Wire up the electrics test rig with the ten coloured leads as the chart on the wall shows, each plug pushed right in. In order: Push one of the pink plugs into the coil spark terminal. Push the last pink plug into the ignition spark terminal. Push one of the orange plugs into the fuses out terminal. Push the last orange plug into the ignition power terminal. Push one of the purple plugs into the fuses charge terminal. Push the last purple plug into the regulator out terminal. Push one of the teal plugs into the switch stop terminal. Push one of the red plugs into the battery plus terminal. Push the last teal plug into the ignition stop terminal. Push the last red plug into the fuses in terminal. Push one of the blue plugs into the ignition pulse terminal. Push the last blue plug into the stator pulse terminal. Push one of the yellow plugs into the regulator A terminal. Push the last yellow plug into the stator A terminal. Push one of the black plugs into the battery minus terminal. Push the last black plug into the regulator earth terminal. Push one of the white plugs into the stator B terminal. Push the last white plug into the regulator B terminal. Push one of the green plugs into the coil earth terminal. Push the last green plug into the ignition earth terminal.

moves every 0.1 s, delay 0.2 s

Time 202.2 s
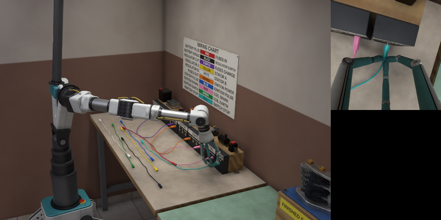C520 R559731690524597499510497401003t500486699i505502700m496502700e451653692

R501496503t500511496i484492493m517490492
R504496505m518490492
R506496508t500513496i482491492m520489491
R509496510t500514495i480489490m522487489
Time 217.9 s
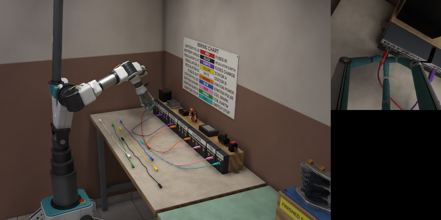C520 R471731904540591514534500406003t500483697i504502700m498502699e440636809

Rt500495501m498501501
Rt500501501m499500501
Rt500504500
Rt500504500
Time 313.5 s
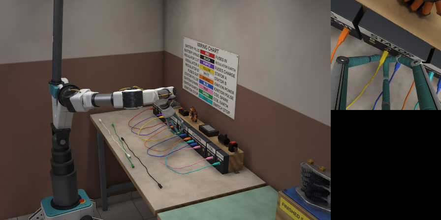C520 R519731793540590515535500406011t500477697i506503700m495503699e456644703

Rt500503502
Rt500502501
hold
hold
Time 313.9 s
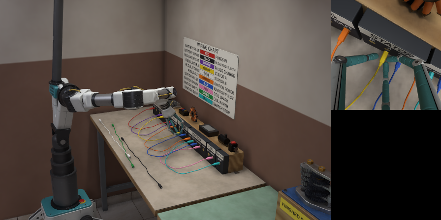C520 R519731793540590515535500406016t500473699i507504700m493504699e456644703

hold
R495498501498508505500t500504500i495497500m504498500
R492497502495515511500
R490497503494520515500t500504500m504498500
R490497503493521516500t500504501e513493535
R491498502495516512500e508495524
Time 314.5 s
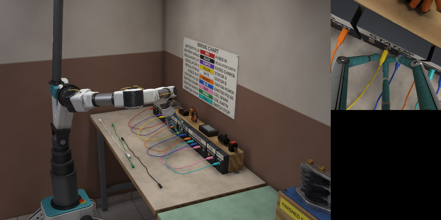C520 R518731793537592511529499404010t500477699i505502700m494503700e458643706

Rt500505500i497499499e505498515
Rt500504499i492496497m506497498
Rt500509497i485492494m514492495
Rt500501500i493497499m505497500
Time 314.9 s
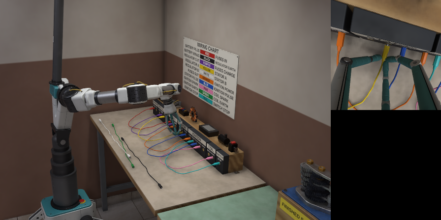C520 R515731793524597499511496401007t500482700i505502701m495502700e461641714

Rt500502500i494499498m504499498
Rt500509498i486494494m513494494
Rt500516495i478489489m521489490
R499497500t500517493i476488487m524488488
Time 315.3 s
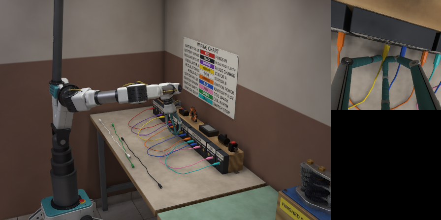C520 R515731793524597499510496401004t500483700i505501701m496501701e461641715

R500496500t500516494
R504496501i476488488
R507497503
R510497505
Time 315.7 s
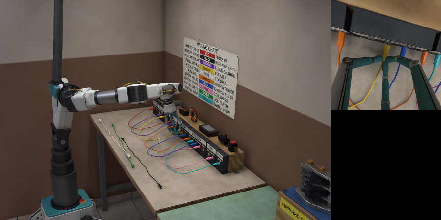C520 R515731793524597499510496401001t500486698i504501700m497501700e461641715

R512497506
R514497506
R512498505
R504498502
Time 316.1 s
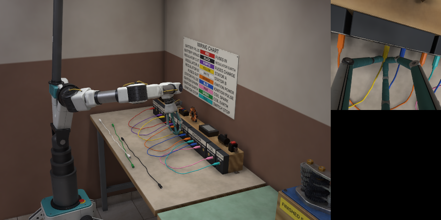C520 R517731794523597499511496401001t500487698i503502700m495502700e461641716

R497499499
R496499498
hold
hold
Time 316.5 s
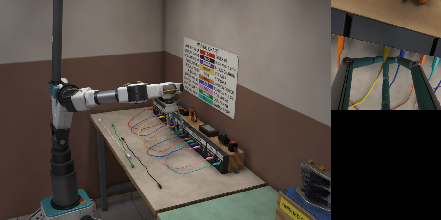C520 R517731794523597498511496401001t500488698i502503700m495503700e462642717

hold
Rt500495499i504502499m497502499
Rt500496498
hold
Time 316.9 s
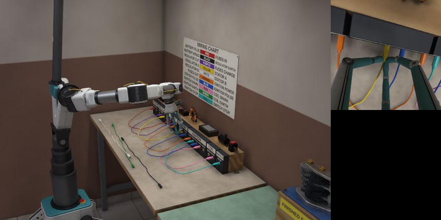C520 R517731794524597499511496401001t500487698i503502700m496502700e461641716

R498498501t500494500
Rt500491501i501501500
Rt500494502
hold
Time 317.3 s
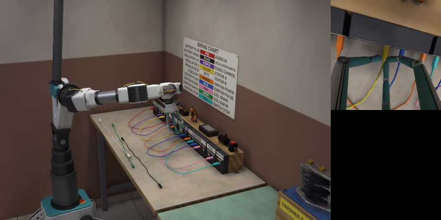C520 R517731793524597499510496401011t500480696i507504699m494504699e461641716

hold
hold
Rt500498501
hold
Rt500498501
R498498500
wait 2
R492487498500498500500
R485476495500495499500
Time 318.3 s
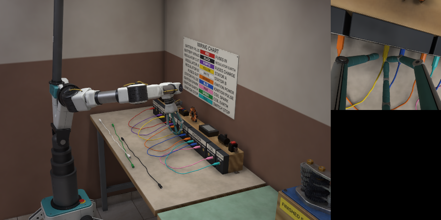C520 R517731793524597499510496401016t500474699i508505699m494505699e461641716

R473467491501484496500e485490468
R462467488502472494500e478494453
R451476487503463494500e474502446
R443486490503458496500
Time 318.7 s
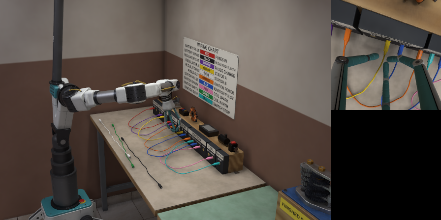C520 R512724792526597502519496402016t500474699i508505699m493504699e459639711

R439495493502457498500
R436500495502456499500
R435502496501456500500
R435502497502456500500
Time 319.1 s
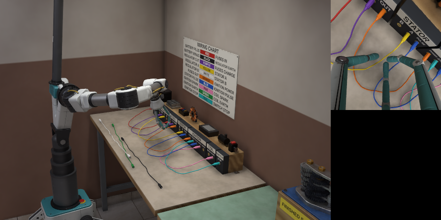C520 R494720790527595517561497421016t500474699i508505699m493504699e451641694

R435503498502456501500
R435504498502456501500
R435506498502456501500e481516478
R435508499502456501500e485513482
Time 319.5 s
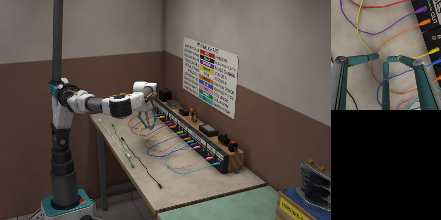C520 R473721789515594529591498458016t500474699i508505699m493504699e443648683

R435512500502457502500e490511488
R437514500501458502500e495510493
R447513501501464502500e498507497
R459510501501472501500
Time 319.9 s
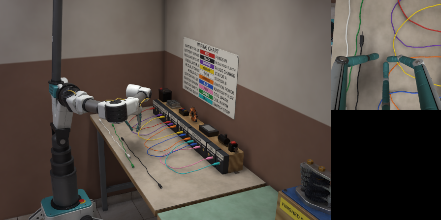C520 R451724789499594535600499505016t500474699i508505699m493504699e439652677

R474506501501483501500
hold
hold
R498499501500499500500
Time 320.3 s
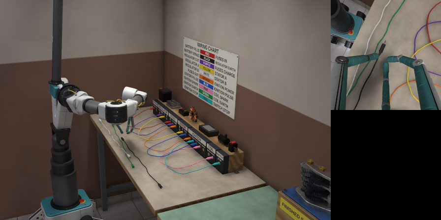C520 R438727789488593534594500535016t500474699i508505699m493504699e439653677

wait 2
R499499500
R498500500499500500500
R497507502494499498500
R496515505489498495500
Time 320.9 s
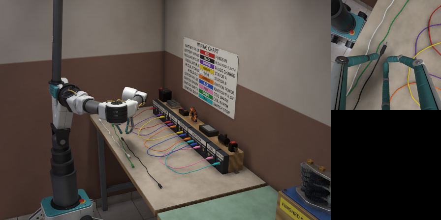C520 R438727789487593534593500536016t500474699i508505699m493504699e439653677

R495524507483496493500
R494530508481496491500
R494530507485497493500e532485549
R495526507
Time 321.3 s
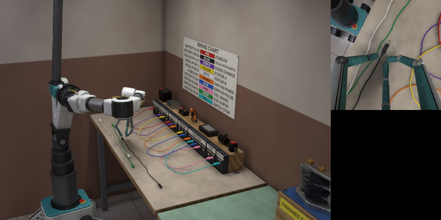C520 R437733790491597521592500539016t500474699i508505699m493504699e446650685

R494516510
R493508513500500500500
R493502512504500502500
R496502508508500503500
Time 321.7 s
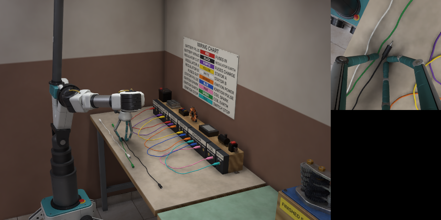C520 R436741791495599511591500540015t500475699i508505699m493504699e455646699

R498503503512500505500
R499503499514500505500m499500501
R500503498514500506500m498501502
R500503498513500505500m497501502
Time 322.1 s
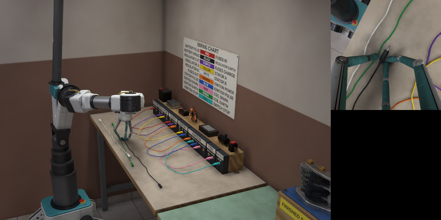C520 R435741794491598519591501541015t500475699i508505699m494504699e454648697

R499503499509500504500
R499503500506500502500m495503503
Rm494503503
Rm493504503
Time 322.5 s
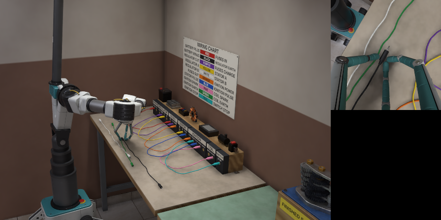C520 R435741794486594531591500541014t500475699i508505699m494503699e447654686

Rm492505503
Rm491506503
Rt500503501i496497500m503499501
Rm503499501
Rt500504500i496497500
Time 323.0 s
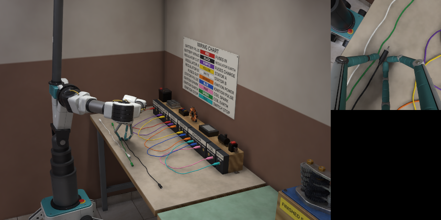C520 R435741794485593533591500541014t500475699i508505699m494503699e446655684

Rt500499500i494497499m504498500
Rt500499500m504498500
Ri493497499m504498500
Rt500502500i494498498m503499499
